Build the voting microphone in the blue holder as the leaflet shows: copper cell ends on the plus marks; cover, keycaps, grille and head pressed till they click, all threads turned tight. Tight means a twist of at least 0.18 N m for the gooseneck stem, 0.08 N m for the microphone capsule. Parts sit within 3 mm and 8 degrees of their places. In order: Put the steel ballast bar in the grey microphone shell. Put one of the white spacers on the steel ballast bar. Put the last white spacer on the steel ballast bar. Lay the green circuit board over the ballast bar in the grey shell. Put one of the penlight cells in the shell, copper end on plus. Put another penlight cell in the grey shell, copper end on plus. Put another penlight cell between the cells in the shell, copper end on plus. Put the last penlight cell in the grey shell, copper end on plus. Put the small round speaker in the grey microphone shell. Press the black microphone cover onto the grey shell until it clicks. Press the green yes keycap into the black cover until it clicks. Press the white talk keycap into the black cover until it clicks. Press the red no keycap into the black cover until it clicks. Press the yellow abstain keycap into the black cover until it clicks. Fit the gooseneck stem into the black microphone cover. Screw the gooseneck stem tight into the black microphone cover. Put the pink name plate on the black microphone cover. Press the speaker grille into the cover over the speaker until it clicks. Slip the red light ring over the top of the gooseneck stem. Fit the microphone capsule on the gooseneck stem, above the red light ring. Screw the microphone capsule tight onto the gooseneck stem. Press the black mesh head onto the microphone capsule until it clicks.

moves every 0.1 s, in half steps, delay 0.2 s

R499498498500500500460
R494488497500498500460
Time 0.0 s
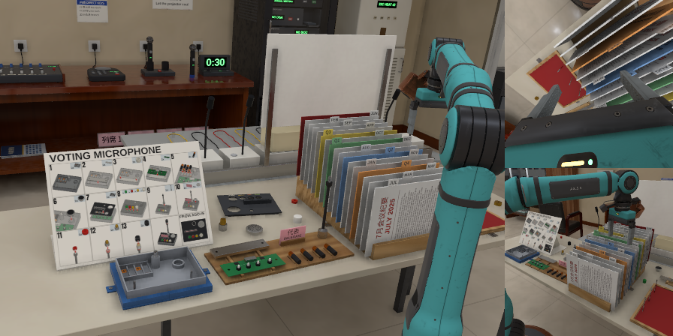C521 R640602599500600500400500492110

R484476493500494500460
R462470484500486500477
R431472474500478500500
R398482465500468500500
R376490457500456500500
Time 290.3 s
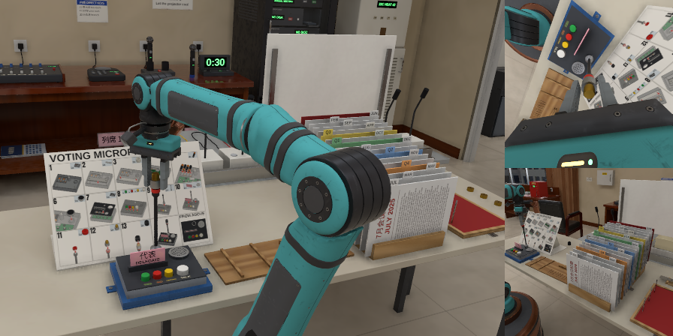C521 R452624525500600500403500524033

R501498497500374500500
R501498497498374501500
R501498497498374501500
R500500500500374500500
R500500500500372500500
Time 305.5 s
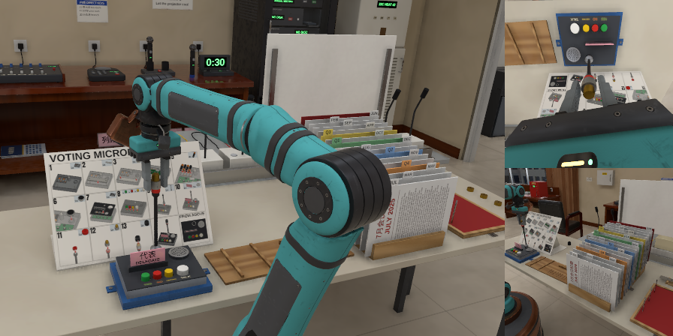C521 R452624525500600500426500433033

R501498497497372499500
R501498497499370498500
R501498497500370500500
R500500500500382500500
R500500500500398500500
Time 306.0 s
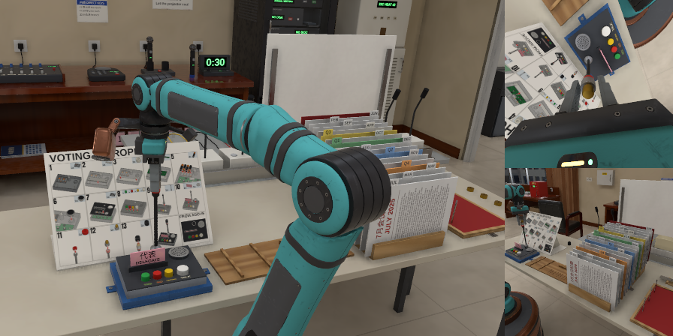C521 R452624524501600500518500402033

R500498500499432498500
R501498497499466498500
hold
hold
hold
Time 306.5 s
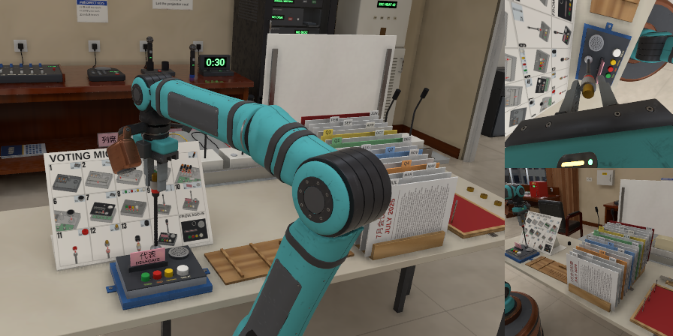C521 R452624525501600500577500436033

R499498498500500500467
hold
hold
hold
R501498497501514502500
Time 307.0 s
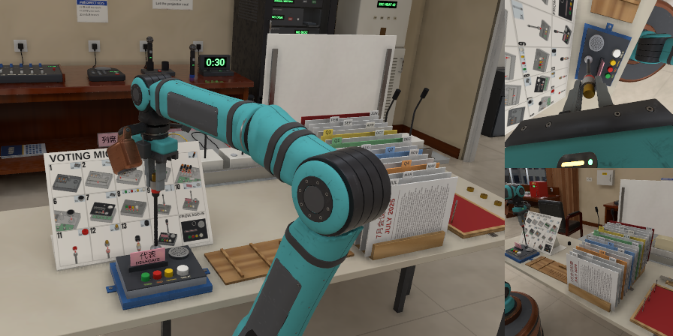C521 R451624525501600500578499437024

R501498497501556502500
R501498497501598502500
R501498497500622500500
R501498497501628502500
R501498497501630502500
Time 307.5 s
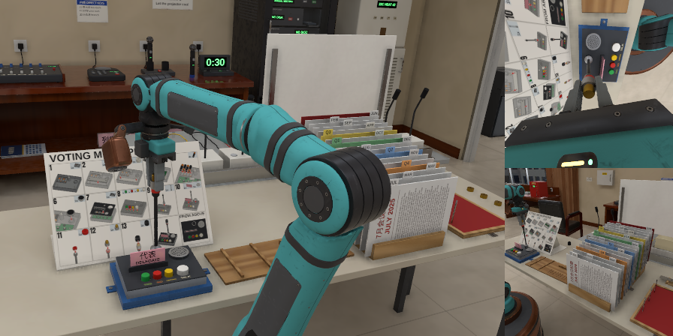C521 R451624525501600500556500417024

R501498497501630502500
R501498497502630499500
R501498497502630499500
R503498496502630499500
R503498496502630499500
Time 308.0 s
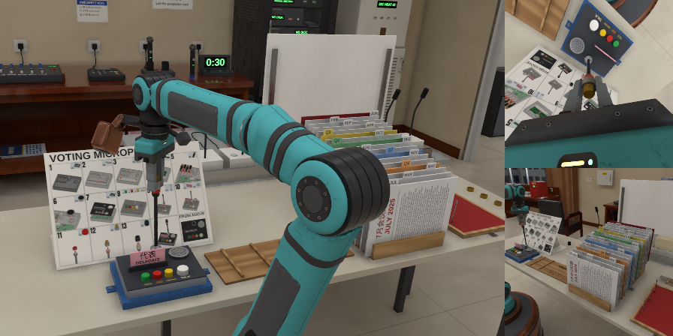C521 R451624525500600499458500409024

R503498496502630499500
R503498496502630499500
R503498496502630499500
R501498497502630499500
R501498497501630497500
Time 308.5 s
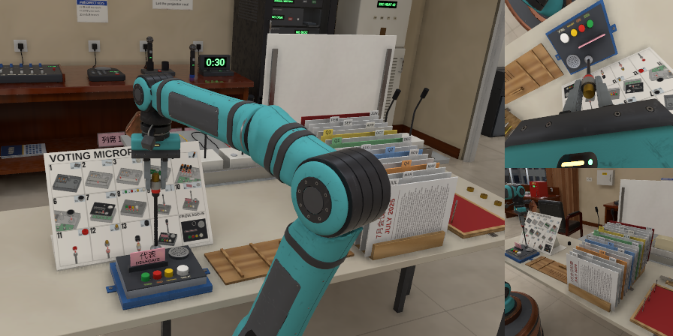C521 R451624525499600500401499489024

R501498497499630498500
R503498496500624500500
R503498496500612500500
R503498496499600498500
R501498497499594498500
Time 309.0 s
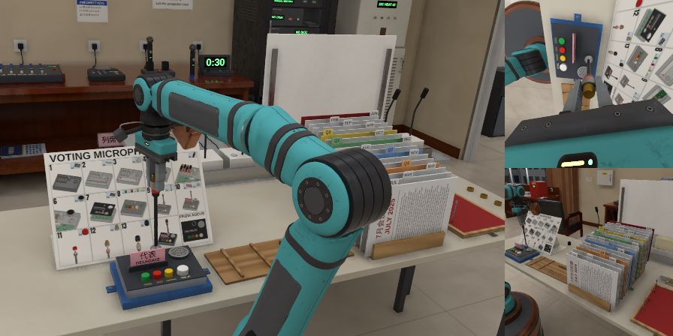C521 R452624525499600500432499573024

R501498497499594498500
R501498497500594500500
R501498497500594500500
R501498497500594500500
R501498497500580500500
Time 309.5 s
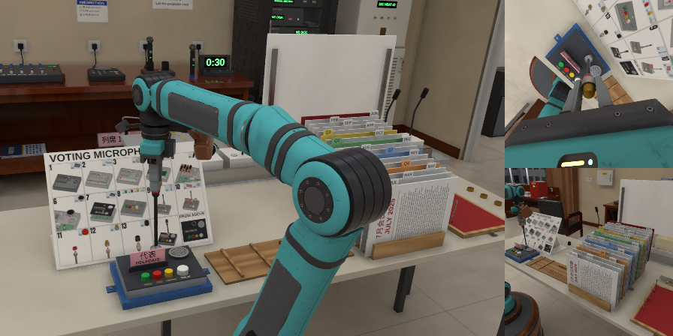C521 R452624525500600501512499599024

R499498498500548500500
hold
hold
hold
R501498497501502502510
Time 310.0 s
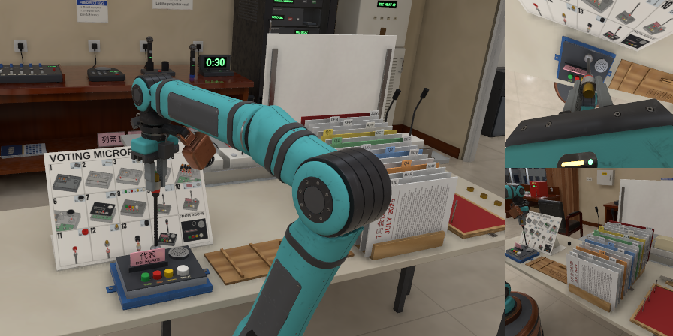C521 R452624525501600500558499582024

R501498497500502500509
hold
hold
R499500498500496500500
R499500498501460502500
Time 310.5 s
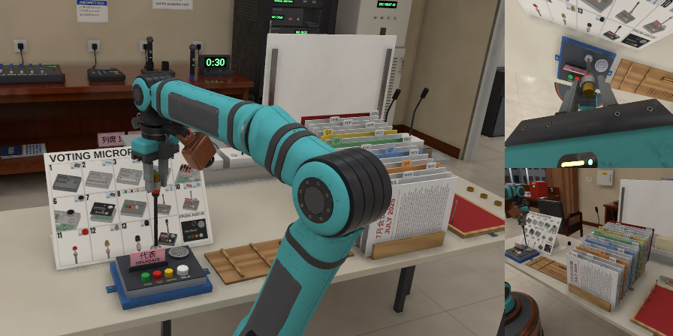C521 R452624524500600500559500581033

R499498498500416500500
R502498499500386500500
R502498499500378500500
R501498497500392500500
R499498498502412499500
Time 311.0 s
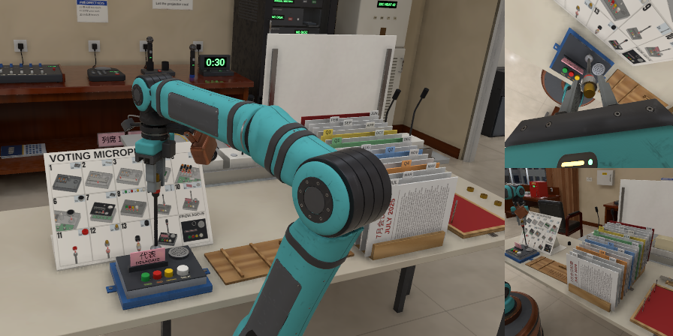C521 R452624525500600500520500598033

R499498498503444501500
hold
hold
R501498497500500500500
hold
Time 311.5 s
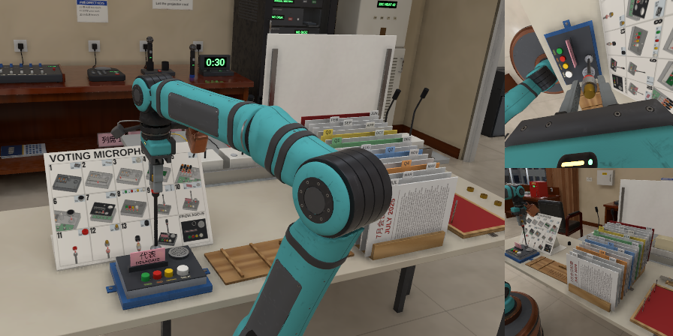C521 R452625525500600501460499592033

R501498497500500500467
hold
hold
hold
R501498497500504500500
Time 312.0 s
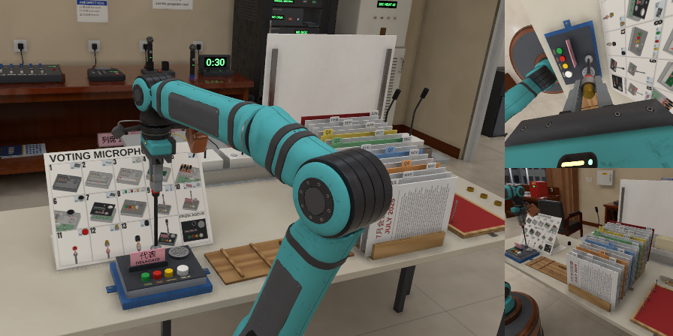C521 R452624525500600501459499591024

R501498497500526500500
R501498497500556500500
R501498497500578500500
R501498497500584500500
R501498497500584500500
R501498497500582500500
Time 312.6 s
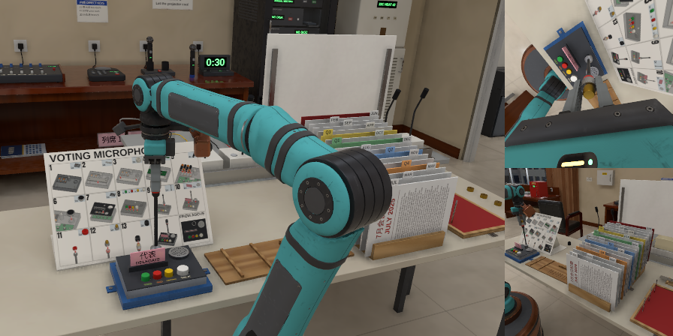C521 R452625525500600501492499600025

R501498497500582500500
R501498497500580500500
R501498497500558500500
hold
hold
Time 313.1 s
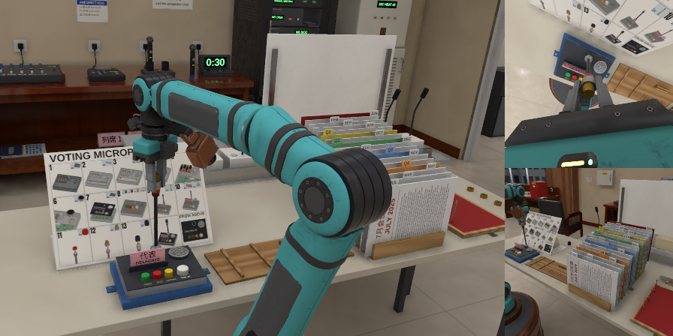C521 R452625525500600500553499585025

hold
R499498498500502500510
R499498498500502500509
hold
hold
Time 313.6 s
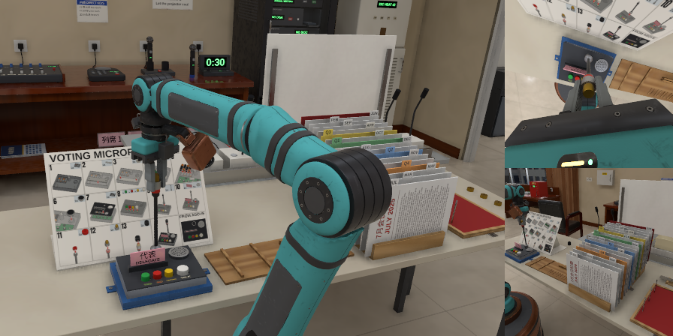C521 R452625525500600500559500581033

R501500497500496500500
R501500497500460500500
R501498497500416500500
R500498500500386500500
R500498500500378500500
R499498498500390500500
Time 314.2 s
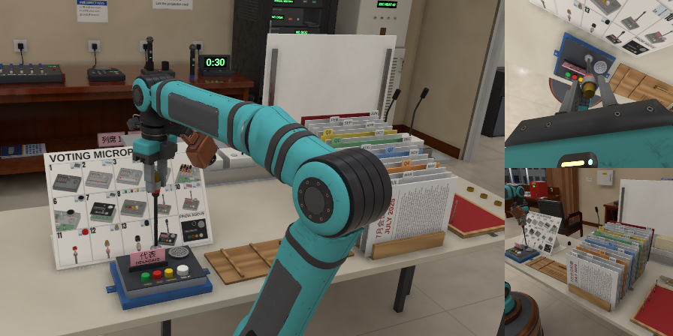C521 R452625524500600500539500592033

R501498497500410500500
R501498497503444501500
hold
hold
R499498498500500500500
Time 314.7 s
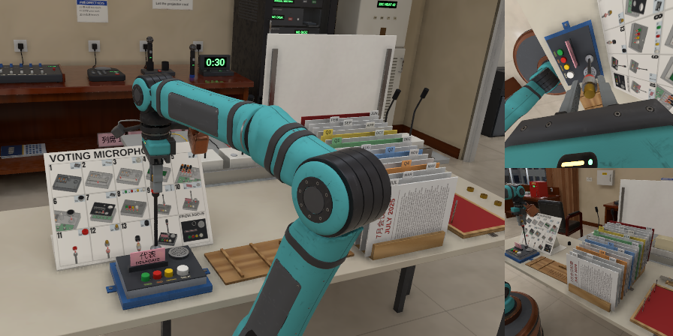C521 R452625525500600500465500594033

hold
R499498498500500500467
hold
hold
hold
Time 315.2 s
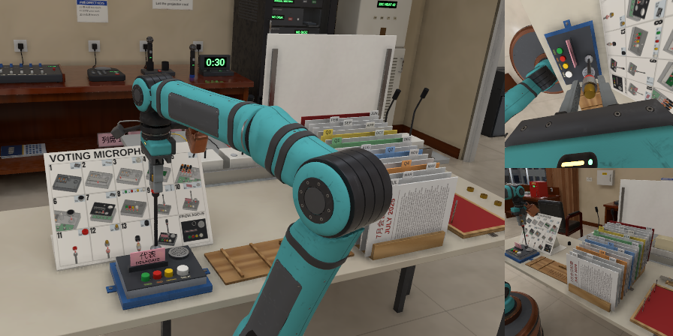C521 R452625525500600501460499591032

R501498497500504500500
R501498497500526500500
R501498497500554500500
R503498496500576500500
R503498496500584500500
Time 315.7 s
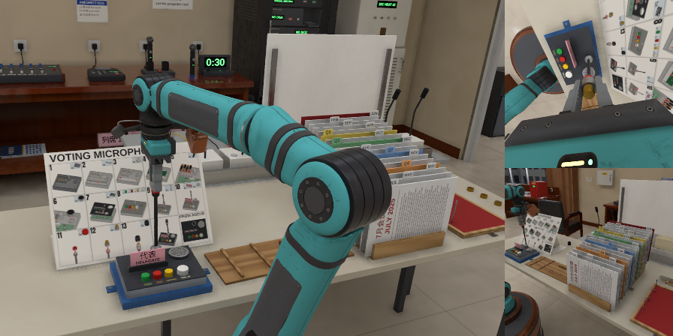C521 R452625525500600501463499593024

R503500496500584500500
R501500497500584500500
R501498497500584500500
R500498496500580500500
R501498497500556500500
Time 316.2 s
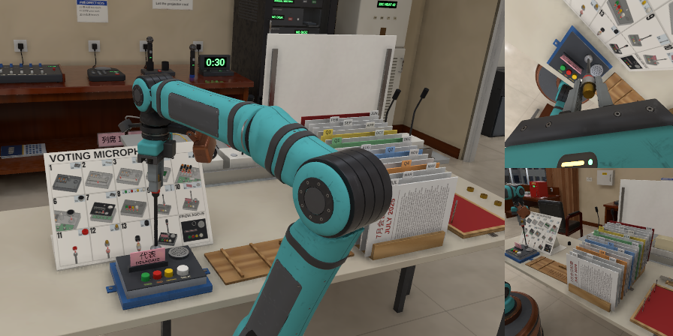C521 R452625525500600501524499597024

R499498498500530500500
hold
hold
hold
R501498497500500500510
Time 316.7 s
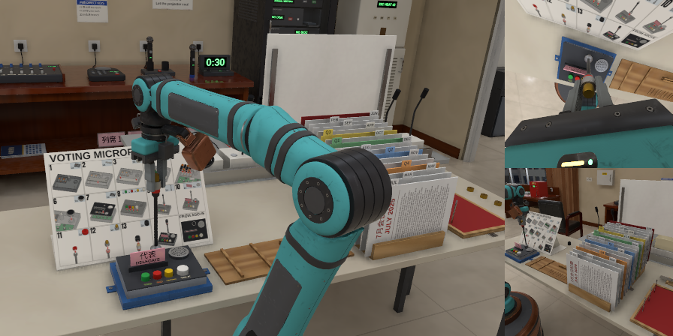C521 R452625525500600500559500581024

R501498497500500500509
hold
hold
R499500498500480500500
R499500498500438500500
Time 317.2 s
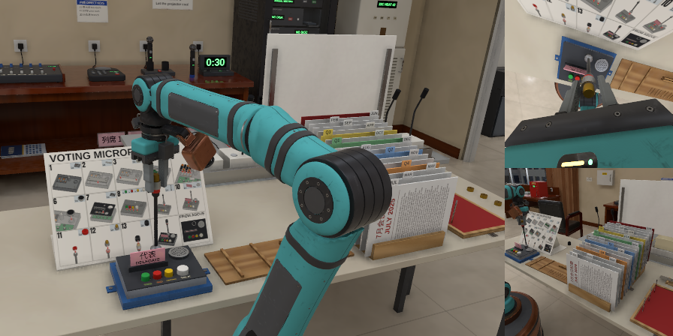C521 R452625524500600500559500581033

R499498498500398500500
R500498500500378500500
R502498499500382500500
R501498497501398502500
R501498497501426502500
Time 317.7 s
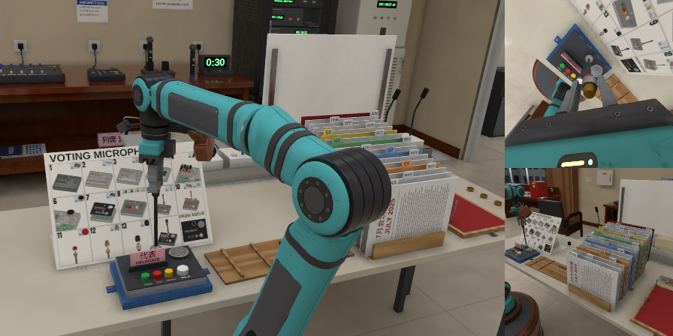C521 R452625525500600500500500600033

R499498498503460501500
R499498498502486499500
hold
hold
R502500499500502500467
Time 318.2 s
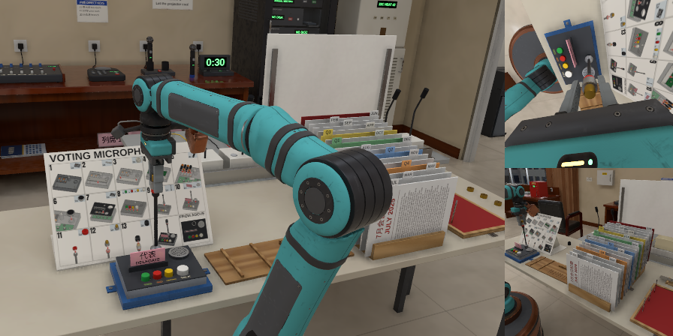C521 R452625524500600501459499591033

hold
R501498497500500500500
R501498497
R501498497500504500500
R501498497500526500500
R501498497500554500500
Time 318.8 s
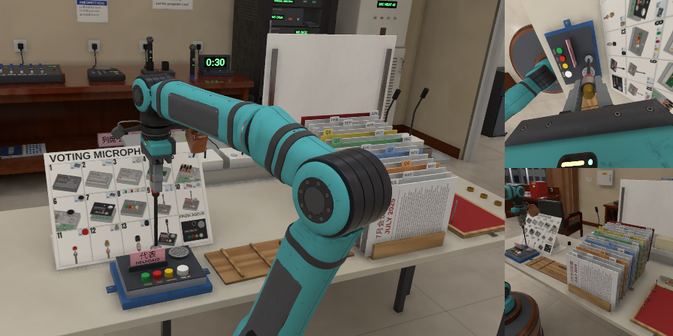C521 R452625525500600501459500591024

R501498497500576500500
R503498496500584500500
R503498496500584500500
R500498496500584500500
R500498496500582500500
